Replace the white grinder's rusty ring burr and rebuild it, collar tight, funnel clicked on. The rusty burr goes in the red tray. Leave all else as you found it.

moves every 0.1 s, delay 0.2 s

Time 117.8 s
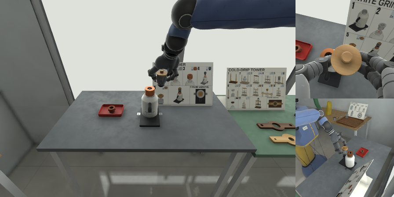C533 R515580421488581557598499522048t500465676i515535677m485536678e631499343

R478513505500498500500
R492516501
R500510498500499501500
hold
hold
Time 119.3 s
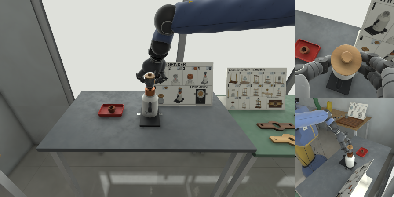C533 R502587424485582556597500526048t500465676i515535677m485536678e618499351

R499505499
R499504498
R499506498
R499509499
R499510499
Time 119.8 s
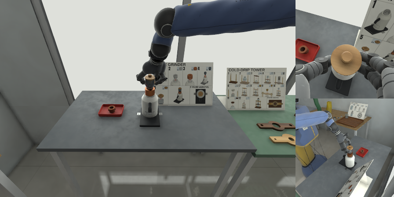C533 R502589424485582556597499526048t500465676i515535677m485536678e618499352

R498512499
hold
hold
R499507498
R499503498
R499500498
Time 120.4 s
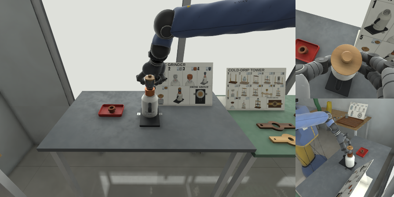C533 R502589424485581557597499526048t500465675i515536677m485537678e618500353

R499497498
R499496498
hold
hold
R498497498t500516496i500487497m500487497
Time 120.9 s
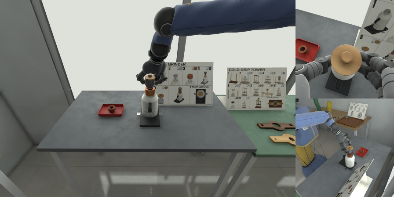C533 R502589424486582555597499526048t500465676i515535677m485536678e618499351

Rt500500499i500499500m500499500
R498498498t500498500i500501500m500501500
R499497498t500497500i500502500m500502500
R499487497t500497500i500503500m500503500
R500476495t500492500i500507500m500507500e504491492
R502465490t500484501i500517500m500517500e505485488
R503459485t500483501i500517500e507484486
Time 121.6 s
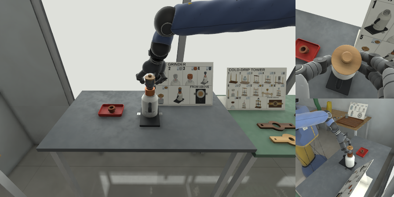C533 R502587423485582556596500526055t500462676i515539678m485540678e618499351

R504457480i500511500m500510500e509484485
R505460477e509484483
R504468479e506480481
R503477485e503479482
R500487492e502486489
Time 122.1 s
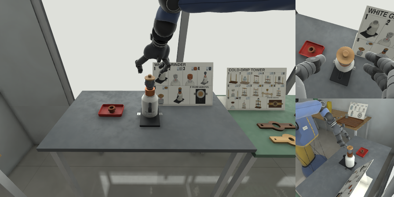C533 R504567415485582556596500526089t500444677i515555678m485555678e622489343

R499496496
hold
R500499499
hold
hold
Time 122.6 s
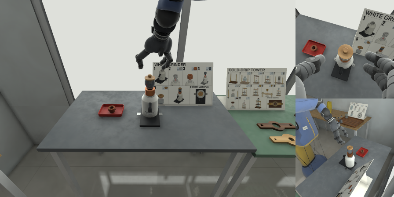C533 R505561412485582556597500526090t500443677i515555678m485555678e622482338

hold
R499498498
hold
hold
hold
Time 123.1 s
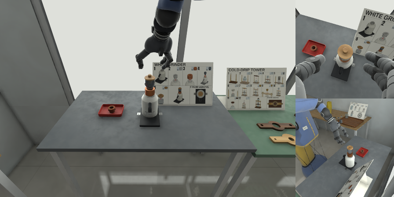C533 R505561411485582556597500526090t500443677i515555678m485555678e622482337

hold
hold
hold
hold
hold
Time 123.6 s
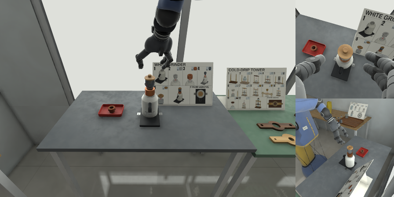C533 R506561411485582556597500526090t500443677i515555678m485555678e622482337

done
